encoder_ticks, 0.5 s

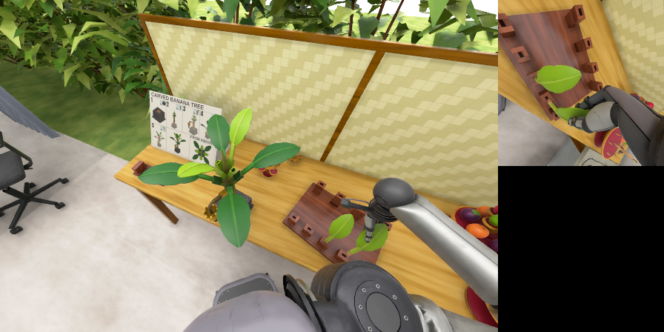R joints 94 131 80 138 -111 -100 53, 155 -405 220, -57 22 -80, 45 -73 -52, 4, tips 12 30 105, 18 45 106, 4 46 105, -10 46 102. Torso joints 835. Base. Camera 121 -24 742, 59 -18 -79, -29 -96 0
3118,3535,2957,3617,784,911,2652,4,12,30,105,18,45,106,4,46,105,-10,46,102,835,0,0,2048

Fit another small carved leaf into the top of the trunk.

3115,3468,3083,3621,1035,878,2855,0,12,36,104,18,42,105,4,46,105,-10,45,102,839,0,0,2048
